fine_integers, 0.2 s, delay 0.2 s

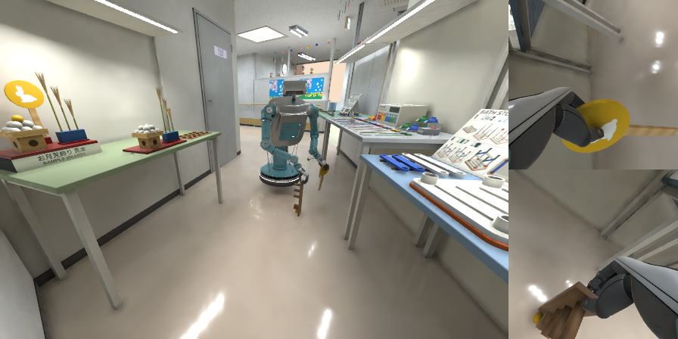R 539 -44 334, -5 -7 -100, 76 64 -9, 6, tips 14 32 124, 22 53 125, 4 55 125. L 372 312 347, -9 46 -88, -99 -16 2, 3, tips 14 -36 124, 20 -53 126, 3 -55 125. Base. Camera 1794 -901 1036, -88 29 -37, 32 95 -1
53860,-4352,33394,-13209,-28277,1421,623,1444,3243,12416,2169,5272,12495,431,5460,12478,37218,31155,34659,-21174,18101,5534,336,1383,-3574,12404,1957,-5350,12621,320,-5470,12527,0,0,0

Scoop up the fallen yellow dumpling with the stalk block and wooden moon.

53860,-4353,33495,-13210,-28278,1437,0,2093,6344,11111,1859,3062,11286,460,4769,12125,37200,31125,34719,-21173,18099,5532,0,1573,-5966,11407,1949,-3675,11927,420,-4612,12131,-676,-656,1
